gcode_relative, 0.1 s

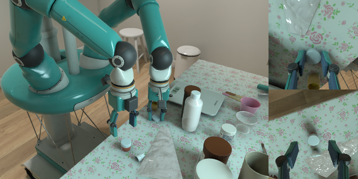R 519 -204 83, 0 0 -100, 26 97 0, 60. L 532 -25 17, -1 1 -100, -83 -56 0, 31. Camera 841 -608 543, -49 69 -53, 81 58 2

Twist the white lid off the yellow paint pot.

T2 G91 G1 X0.0 Y0.0 Z0.0 A0.0 B0.0 C0.0 S47.8
